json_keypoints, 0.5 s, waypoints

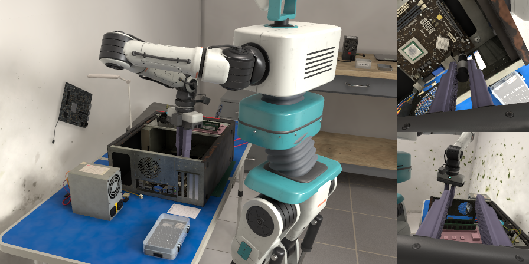R 448 -224 353, -23 97 1, 97 23 0, 42. L 296 185 157, -5 11 -99, -100 6 5, 17. Base. Camera -555 1032 739, 63 -68 -38, -73 -68 1
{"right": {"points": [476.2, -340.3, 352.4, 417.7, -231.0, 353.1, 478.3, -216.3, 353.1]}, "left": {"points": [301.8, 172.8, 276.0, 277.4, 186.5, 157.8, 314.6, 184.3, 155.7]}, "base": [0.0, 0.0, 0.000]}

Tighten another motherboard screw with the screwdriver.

{"right": {"points": [476.0, -340.1, 352.3, 417.6, -230.7, 353.1, 478.2, -216.1, 353.1]}, "left": {"points": [302.7, 175.2, 275.8, 291.6, 178.3, 155.9, 302.4, 195.3, 157.1]}, "base": [-0.1, 0.0, 0.000]}
